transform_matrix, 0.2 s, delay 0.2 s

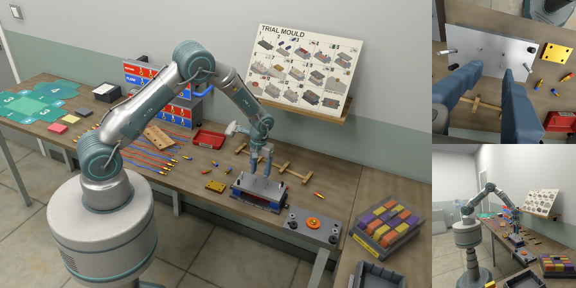R 559 -248 119, 0 0 -100, -15 99 0, 41. Camera -377 -811 1059, 62 51 -60, 65 -76 2
matrix: -0.988 -0.154 0.002 0.559 -0.154 0.988 0.002 -0.248 -0.002 0.002 -1.000 0.119; gripper: 0.041

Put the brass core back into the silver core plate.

matrix: -0.910 0.416 0.001 0.525 0.416 0.910 0.001 -0.198 0.000 0.001 -1.000 0.144; gripper: 0.062
